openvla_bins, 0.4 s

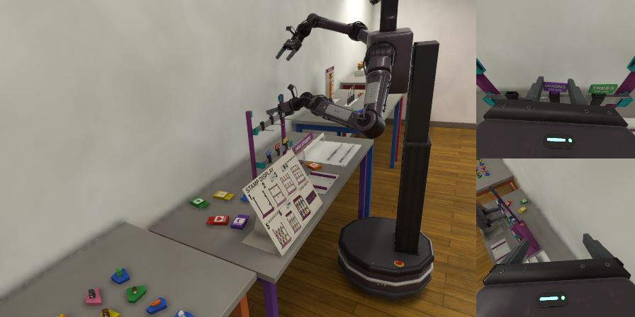R 273 -614 1925, -61 79 2, -42 -35 84, 110. L 174 -247 1650, -78 15 61, 56 -26 79, 48. Base. Camera 800, -11 -91 -39

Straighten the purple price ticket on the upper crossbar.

128 128 128 128 128 128 255 127 130 126 147 132 116 109 128 128 128
